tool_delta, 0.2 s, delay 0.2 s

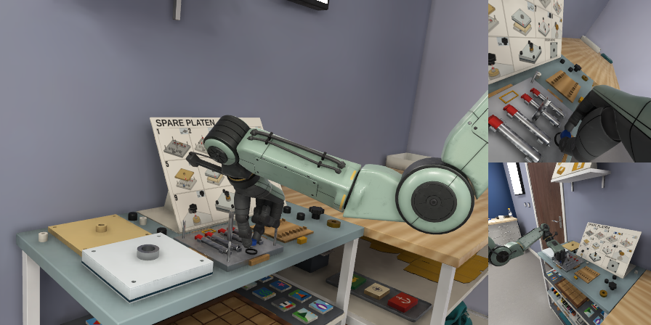R 49 328 848, 2 100 4, 63 -5 78, 4, tips 19 41 149, 21 73 150, 8 54 76, -14 52 67. Base. Camera 377, 2 19 98, 100 -9 0

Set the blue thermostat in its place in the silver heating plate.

R500499513500500500496t502513496i502487496m500500500r500500500
